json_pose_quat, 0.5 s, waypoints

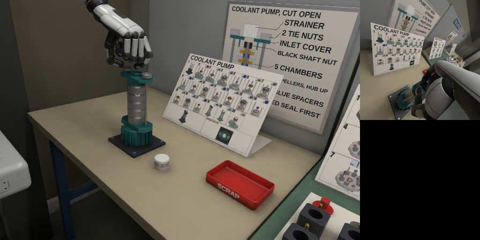R 533 -35 252, 1 -1 -100, 52 -85 2, 17, tips 24 39 155, 24 94 156, 9 62 103, -14 58 89, -30 56 82. Base. Camera 46 -711 457, 68 61 -41, 69 -72 7
{"arm": {"position": [0.533, -0.035, 0.252], "rotation": [0.007, 0.963, 0.270, 0.003], "gripper": 0.017, "thumb": [0.024, 0.039, 0.155], "index": [0.024, 0.094, 0.156], "middle": [0.009, 0.062, 0.103], "ring": [-0.014, 0.058, 0.089], "little": [-0.030, 0.056, 0.082]}, "base": [0.000, 0.000, 0.000]}

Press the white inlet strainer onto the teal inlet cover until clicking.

{"arm": {"position": [0.535, -0.049, 0.268], "rotation": [0.007, 0.926, 0.379, 0.002], "middle": [0.009, 0.062, 0.105], "ring": [-0.014, 0.057, 0.093], "little": [-0.030, 0.056, 0.085]}}
